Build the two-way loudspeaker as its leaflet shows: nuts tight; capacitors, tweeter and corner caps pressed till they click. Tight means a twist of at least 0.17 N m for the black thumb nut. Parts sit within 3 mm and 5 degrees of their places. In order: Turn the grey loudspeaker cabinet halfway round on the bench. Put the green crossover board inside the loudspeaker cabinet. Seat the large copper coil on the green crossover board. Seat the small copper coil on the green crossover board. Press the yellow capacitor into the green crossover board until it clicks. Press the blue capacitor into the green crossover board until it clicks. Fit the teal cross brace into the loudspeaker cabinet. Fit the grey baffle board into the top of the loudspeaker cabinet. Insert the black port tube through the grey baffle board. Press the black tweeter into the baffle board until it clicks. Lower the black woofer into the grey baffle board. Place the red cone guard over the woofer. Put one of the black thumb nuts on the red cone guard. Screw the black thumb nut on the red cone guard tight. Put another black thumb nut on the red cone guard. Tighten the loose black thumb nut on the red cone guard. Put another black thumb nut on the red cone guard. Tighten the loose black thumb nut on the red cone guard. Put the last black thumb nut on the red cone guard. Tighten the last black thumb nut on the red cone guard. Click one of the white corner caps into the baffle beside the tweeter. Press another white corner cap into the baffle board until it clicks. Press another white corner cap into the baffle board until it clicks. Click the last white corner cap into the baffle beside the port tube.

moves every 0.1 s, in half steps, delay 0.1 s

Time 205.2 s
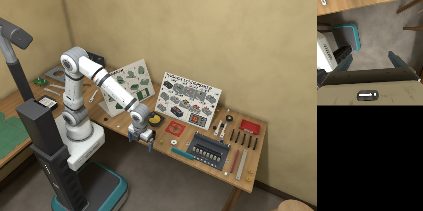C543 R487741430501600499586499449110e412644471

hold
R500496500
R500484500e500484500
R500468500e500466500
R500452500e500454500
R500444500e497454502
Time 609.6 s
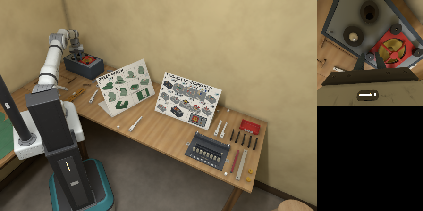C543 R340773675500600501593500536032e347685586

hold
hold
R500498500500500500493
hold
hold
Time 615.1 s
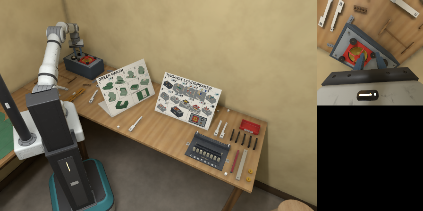C543 R348755664501600499403500477033e351662576

R563460407494508499500
R563464407494508499500
R565466405494506499500
R565468405494506499500
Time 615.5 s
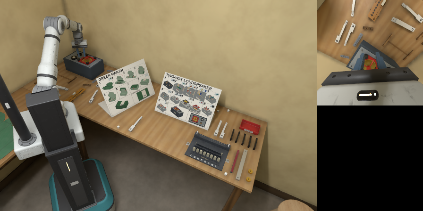C543 R361747646501600496402500482033e357645563

R566470404494506499500
R566470404494506499500
R565470405494506499500
R565470405494506499500
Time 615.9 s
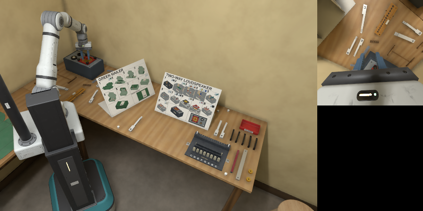C543 R374740626501600493401500486033e363633550

R565470405497506500500
R565472405497504500500
R565472405497504500500
R564472408497504500500
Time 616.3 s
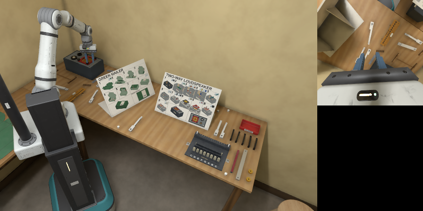C543 R388735606501600491400500490033e367625535

R566472407497504500500
R566476404496504498500
R566484404496506498500
R563494404496506501500
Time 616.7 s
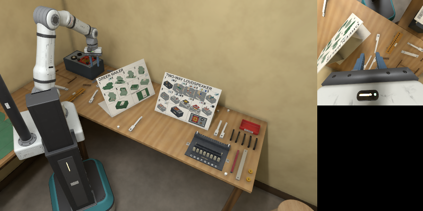C543 R401730587501599489400500493033e369619522

R563506404496508501500
R563520404494510499500
R562532405494510499500
R557544409494512499500
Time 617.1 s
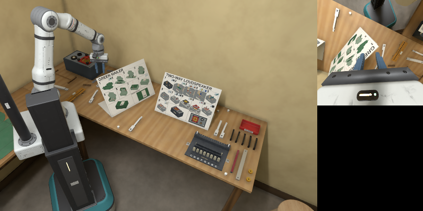C543 R414732567500599486400500500033e372618514

R553556414494514499500
R548566417494514499500
R546574421494514499500
R543580426494516499500
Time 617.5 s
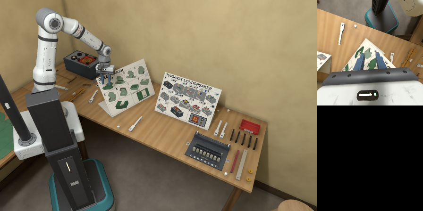C543 R425744549498599483400499509033e380620515

R539586432494516499500
R536590434494516499500
R534592435496516501500
R535592437496516501500
